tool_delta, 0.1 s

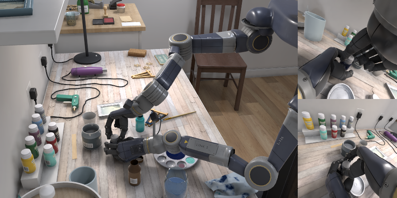R -112 693 850, -20 94 -28, -81 0 59, 26, tips 15 25 125, 25 66 126, 6 67 126, -10 40 66, -22 39 60. L -124 734 863, -66 40 63, 71 9 69, 30, tips 15 -24 125, 24 -69 126, 6 -69 126, -10 -40 66, -21 -39 60. Camera 768, 1 53 85, 100 -2 0

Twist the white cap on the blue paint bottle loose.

R499500501500500500483t503528489i498489495m499489494r500500497l501500497 L500500500500500500491t500495500i500506500m500505500r500499499l500500500
